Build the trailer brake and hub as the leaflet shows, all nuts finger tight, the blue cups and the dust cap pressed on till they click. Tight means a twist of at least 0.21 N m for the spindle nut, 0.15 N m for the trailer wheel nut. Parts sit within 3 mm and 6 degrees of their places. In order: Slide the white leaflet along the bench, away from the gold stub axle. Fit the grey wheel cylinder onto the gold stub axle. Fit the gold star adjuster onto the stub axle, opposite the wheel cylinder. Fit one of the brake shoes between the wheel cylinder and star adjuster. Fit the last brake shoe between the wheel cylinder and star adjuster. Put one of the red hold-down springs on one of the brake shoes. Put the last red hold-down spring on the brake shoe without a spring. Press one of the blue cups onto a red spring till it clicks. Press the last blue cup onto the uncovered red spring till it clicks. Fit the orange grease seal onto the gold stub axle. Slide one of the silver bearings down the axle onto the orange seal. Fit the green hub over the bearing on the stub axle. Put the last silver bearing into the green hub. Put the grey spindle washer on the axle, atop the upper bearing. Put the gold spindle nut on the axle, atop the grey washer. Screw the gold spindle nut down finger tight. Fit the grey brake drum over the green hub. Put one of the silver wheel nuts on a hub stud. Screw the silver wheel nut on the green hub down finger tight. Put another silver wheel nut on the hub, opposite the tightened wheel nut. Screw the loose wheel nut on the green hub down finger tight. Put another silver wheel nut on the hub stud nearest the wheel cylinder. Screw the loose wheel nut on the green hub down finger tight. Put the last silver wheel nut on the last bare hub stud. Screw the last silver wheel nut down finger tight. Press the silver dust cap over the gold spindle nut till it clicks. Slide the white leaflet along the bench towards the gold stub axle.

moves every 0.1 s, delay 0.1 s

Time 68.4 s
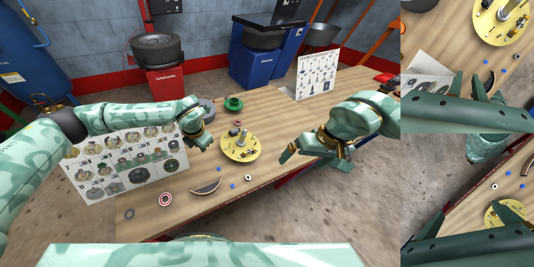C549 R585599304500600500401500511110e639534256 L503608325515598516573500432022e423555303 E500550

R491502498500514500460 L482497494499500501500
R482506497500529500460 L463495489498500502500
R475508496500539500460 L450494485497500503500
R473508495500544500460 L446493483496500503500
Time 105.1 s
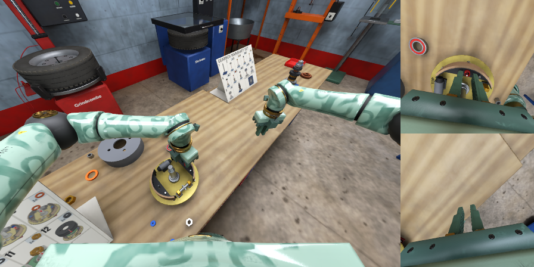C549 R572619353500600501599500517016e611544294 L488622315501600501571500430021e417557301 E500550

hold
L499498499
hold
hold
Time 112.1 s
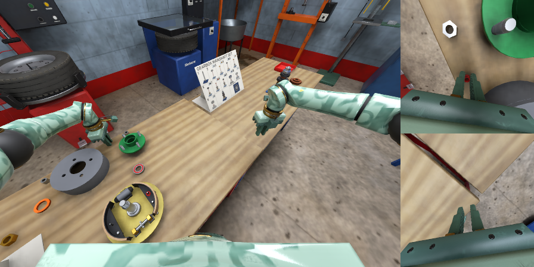C549 R572619353500600501599500517016e611544294 L383642353500600500526500404013e395559288 E500550

L511472487500496500500
L519468476500493500500
L526472469500491500500
L529474465499490499500
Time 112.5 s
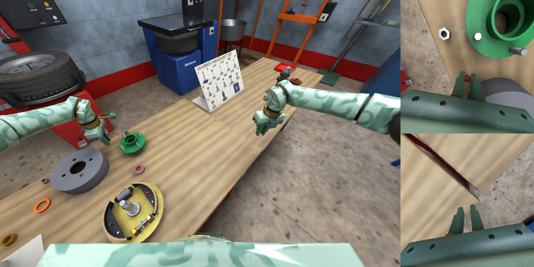C549 R572619353500600501599500517016e611544295 L389632347499600501533501406013e386551281 E500550

L530474464499489499500
L531474464499489499500
L531474464500489500500
L530474464499489500500
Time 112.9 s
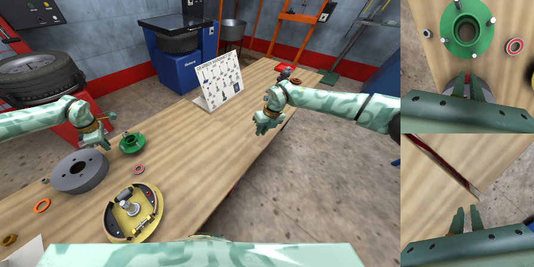C549 R572619353500600501599500517016e611544295 L401621332500600501547501412013e376544269 E500550

L530474464499489499500
L530474464499489499500
L530474464499490500500
L531474464499490500500
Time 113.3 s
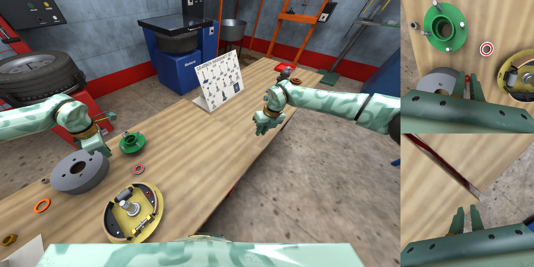C549 R572619353500600501599500517016e611544294 L412612319500600501559501419013e372541261 E500550

L530474466500489499500
L526478470499491499500
L520483476499493500500
L512490486499496500500
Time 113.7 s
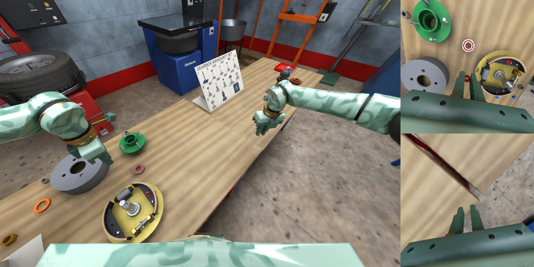C549 R572619353500600501599500517016e611544295 L425601304500600500570501429013e370539258 E500550

hold
hold
hold
B499499503
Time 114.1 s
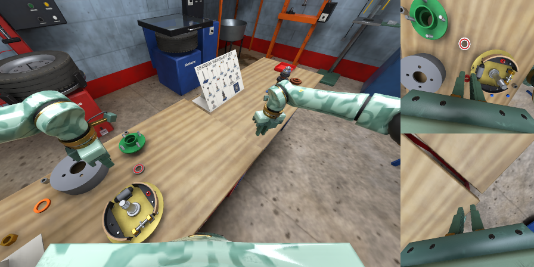C549 R572619353500600501599500517016e611544294 L427599302500600500572500431013e370538258 E500550

B497497510
B495493521
B492489533
B489486545
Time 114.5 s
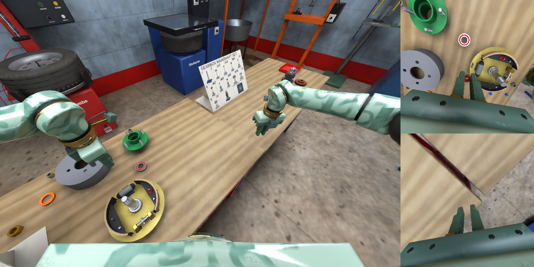C549 R572619353500600501599500517016e611544293 L428599302500600500572500431013e370538260 E500550

B486483554
B484479562
B482477569
B481475575
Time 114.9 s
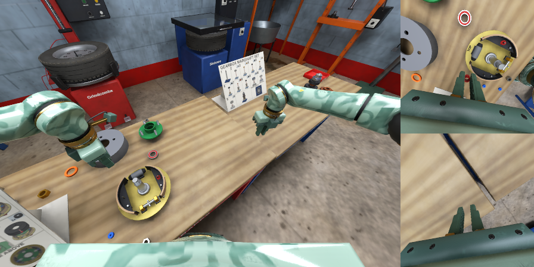C549 R572619353500600501599500517016e612544293 L428599302500600500572500431013e370538263 E500550

B481474579
B481474581
B480474580
B480474578
